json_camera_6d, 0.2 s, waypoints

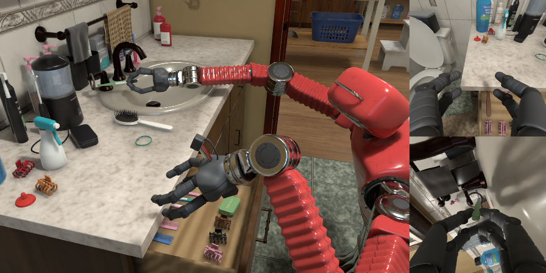R -283 -208 1305, -100 7 3, 8 97 22, 6, tips 18 -12 147, 18 10 146, -18 5 145, -18 -4 145. L -71 113 695, -81 35 47, 27 -50 82, 62, tips 18 39 147, 18 -39 147, -18 -39 147, -18 39 147. Camera 1392, -1 -86 -52
{"right": {"position": [-0.283, -0.208, 1.305], "rotation": [0.011, -0.221, 0.975, 0.076, 0.973, 0.220], "gripper": 0.006, "thumb": [0.018, -0.012, 0.147], "index": [0.018, 0.010, 0.146], "middle": [-0.018, 0.005, 0.145], "ring": [-0.018, -0.004, 0.145]}, "left": {"position": [-0.071, 0.113, 0.695], "rotation": [-0.521, -0.795, -0.311, 0.268, -0.498, 0.825], "gripper": 0.062, "thumb": [0.018, 0.039, 0.147], "index": [0.018, -0.039, 0.147], "middle": [-0.018, -0.039, 0.147], "ring": [-0.018, 0.039, 0.147]}}

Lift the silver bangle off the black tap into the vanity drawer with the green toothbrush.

{"right": {"position": [-0.285, -0.205, 1.302], "rotation": [0.020, -0.221, 0.975, 0.074, 0.973, 0.219], "gripper": 0.000, "thumb": [0.018, 0.019, 0.129], "index": [0.020, -0.034, 0.111], "middle": [-0.018, -0.033, 0.115], "ring": [-0.018, 0.035, 0.114]}, "left": {"position": [-0.071, 0.114, 0.695], "rotation": [-0.521, -0.795, -0.311, 0.268, -0.498, 0.825], "gripper": 0.063, "thumb": [0.018, 0.039, 0.147], "index": [0.018, -0.039, 0.147], "middle": [-0.018, -0.039, 0.147], "ring": [-0.018, 0.039, 0.147]}}
